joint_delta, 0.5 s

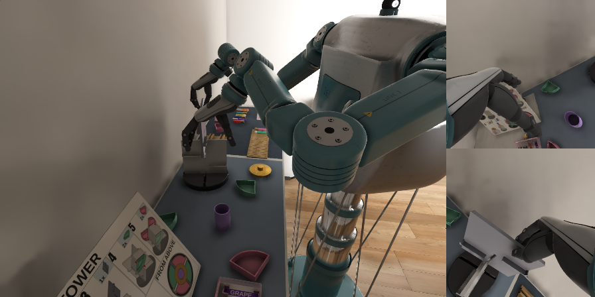R joints 30 36 -11 116 31 -95 31, 491 -299 1125, 3 6 -100, 99 -11 2, 2, tips 15 38 124, 24 55 126, 6 55 125. L joints 74 25 -72 113 41 -98 76, 469 61 1152, 0 0 -100, -100 0 0, 96, tips 15 12 123, 23 -106 124, 6 -106 125. Torso joints 461. Base. Camera 478 638 1465, -6 -87 -49, -100 8 -2

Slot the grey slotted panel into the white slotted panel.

R416489489465454610491498t502523491i497487495m500491495 Lm500500500 B500500500
